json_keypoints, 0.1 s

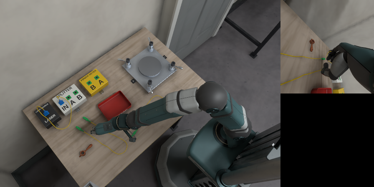R 494 411 81, 37 2 -93, 45 87 20, 5, tips 17 33 106, 18 61 108, 6 44 75. Base. Camera 177 547 1199, 26 -33 -91, -70 -72 6
{"arm": {"points": [449.2, 409.4, 192.1, 488.6, 400.6, 78.4, 499.7, 422.2, 83.2], "thumb": [17.5, 32.6, 106.3], "index": [17.9, 61.1, 107.9], "middle": [6.2, 43.5, 74.7]}, "base": [0.0, 0.0, 0.000]}

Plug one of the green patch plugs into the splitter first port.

{"arm": {"points": [419.7, 371.0, 190.9, 432.9, 364.1, 71.1, 448.3, 383.4, 74.3], "thumb": [17.2, 32.3, 106.9], "index": [17.7, 61.2, 107.9], "middle": [6.2, 43.5, 74.8]}}
